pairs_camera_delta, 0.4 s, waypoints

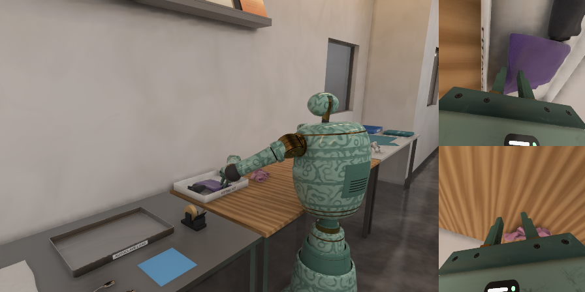R 565 67 2018, -10 89 44, -24 41 -88, 38. L 25 261 1827, -31 79 52, -61 -59 53, 24. Base. Camera 706, -1 -98 -22

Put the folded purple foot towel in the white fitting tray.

R: position x=+0 y=+0 z=+0 | L: position x=+2 y=-20 z=-7 rotation rx=-0.1 ry=+0.0 rz=-0.1 grip=-1 | base forward=+0 left=+0 turn_left=+0.0
